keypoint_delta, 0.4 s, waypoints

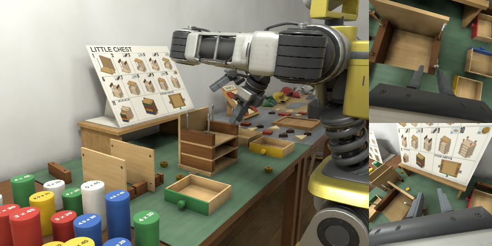R 111 143 1163, -82 58 -5, -7 0 100, 34. L 174 229 1010, -38 88 28, 60 1 80, 34. Base. Camera 383, 0 23 97, 100 0 0

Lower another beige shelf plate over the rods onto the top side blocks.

R500500500 L486453423491496497501496510
